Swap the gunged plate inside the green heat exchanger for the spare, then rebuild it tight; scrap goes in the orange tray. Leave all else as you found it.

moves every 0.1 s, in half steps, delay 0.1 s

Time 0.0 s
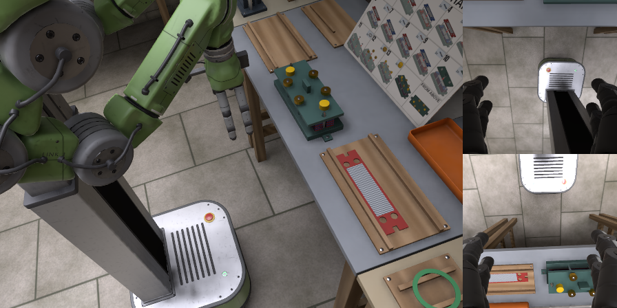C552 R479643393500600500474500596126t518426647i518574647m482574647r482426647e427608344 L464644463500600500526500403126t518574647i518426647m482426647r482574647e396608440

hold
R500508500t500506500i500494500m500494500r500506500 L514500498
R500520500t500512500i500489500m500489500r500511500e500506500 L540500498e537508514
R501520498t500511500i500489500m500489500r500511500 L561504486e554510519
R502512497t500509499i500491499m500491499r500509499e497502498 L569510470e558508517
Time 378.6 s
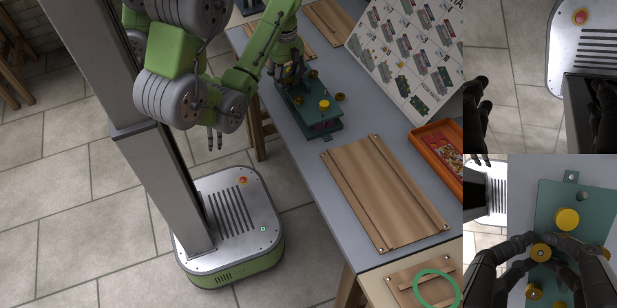C552 R515680452500600500590500543010t519486646i518512646m482512646r482488646e473641393 L439770489473596505527512405126t518574647i518426647m482426647r482574647e405652486

Rt499500500i500502500m500502500r500499500
R500498500500492500500t500502500i500499500m500499500r500501500
R500492500500452500500i500498500m500498500
R500486500500408500500e496470495 Le499500502
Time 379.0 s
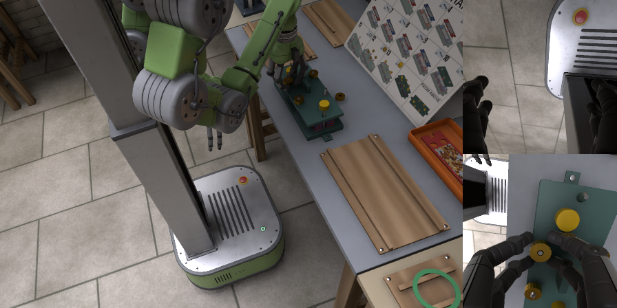C552 R515680452500600500584500555014t518485647i518516647m482516647r482485646e472640393 L439770489473596505527512405126t518574647i518426647m482426647r482574647e405651486

R500490497500386500500e495468494
R500496497500382500500e495472494 Le503498500
R501498498500382500500
R500500500499382502500
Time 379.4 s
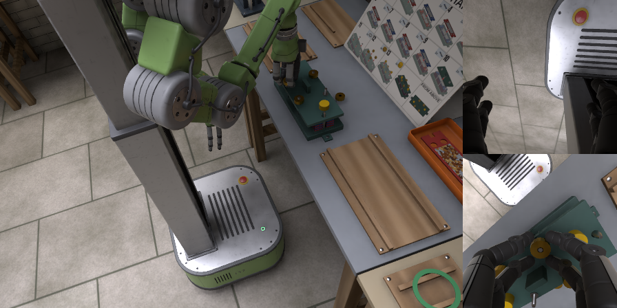C552 R515679452500600500526500597013t518486647i518515647m482515647r482485646e472635392 L439770489473596505527512405126t518574647i518426647m482426647r482574647e406651486

R500500500499382502500
R500500500500382500500e498492499
R500500500500382500500
R498500499500382500500e500500500
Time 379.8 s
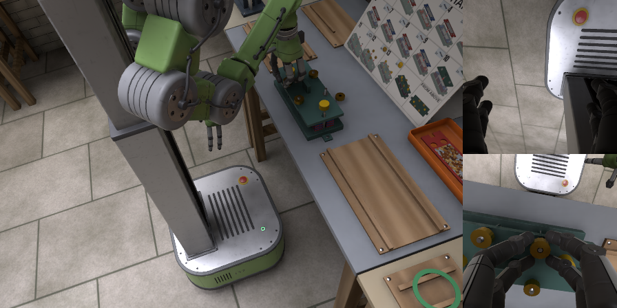C552 R515679452500600500435500576013t518486647i518515647m482515647r482485646e471631391 L439770489473596505527512405126t518574647i518426647m482426647r482574647e405651486

R498498499500382500500e500502500
R501500498500380500500e500502500
R500500500500380500500e500500500
R500500500500382500500e502504501
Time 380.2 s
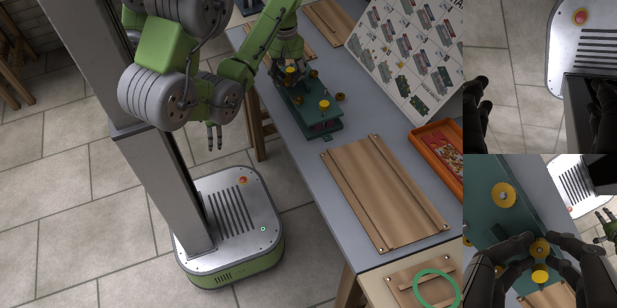C552 R515678452500600500401500512013t518486647i518515647m482515647r482485646e471632391 L439770489473596505527512405126t518574647i518426647m482426647r482574647e405652486

R500500500500382500500e502502501
R501500498500380500500e500498500
R498500499500380500500e500500500
R498500499500382500500e500502500
